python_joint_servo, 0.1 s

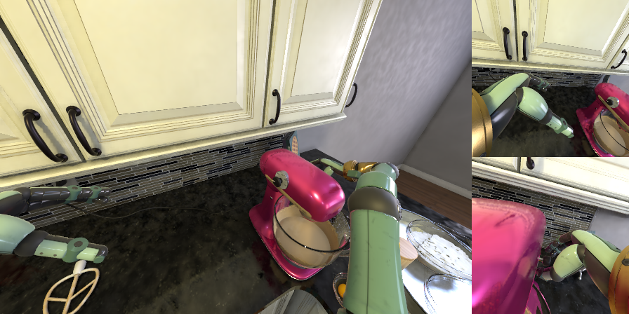R joints 131 38 -64 52 95 -84 -63, 430 -475 274, 39 50 -77, 92 -28 28, 35, tips 13 15 104, 18 63 106, 3 63 105. L joints 141 51 108 109 111 76 -75, 314 53 474, 10 -81 -58, -99 -16 5, 81, tips 13 10 103, 18 -89 104, 3 -89 105. Torso joints 782. Camera 137 -41 632, 77 -37 -52, -43 -90 0
right.servo_j([2.293, 0.672, -1.125, 0.915, 1.658, -1.468, -1.095])
right.gripper.move(0.035)
right.move_thumb(0.013, 0.015, 0.104)
right.move_index(0.018, 0.063, 0.106)
right.move_middle(0.003, 0.063, 0.105)
left.servo_j([2.466, 0.892, 1.877, 1.902, 1.937, 1.334, -1.301])
left.gripper.move(0.081)
left.move_thumb(0.013, 0.010, 0.103)
left.move_index(0.018, -0.089, 0.104)
left.move_middle(0.003, -0.089, 0.105)
torso.move(0.782)

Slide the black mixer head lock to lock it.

right.servo_j([2.294, 0.671, -1.125, 0.914, 1.657, -1.469, -1.094])
right.gripper.move(0.029)
right.move_thumb(0.013, 0.019, 0.104)
right.move_index(0.018, 0.058, 0.106)
right.move_middle(0.003, 0.059, 0.105)
left.servo_j([2.465, 0.893, 1.877, 1.902, 1.938, 1.334, -1.302])
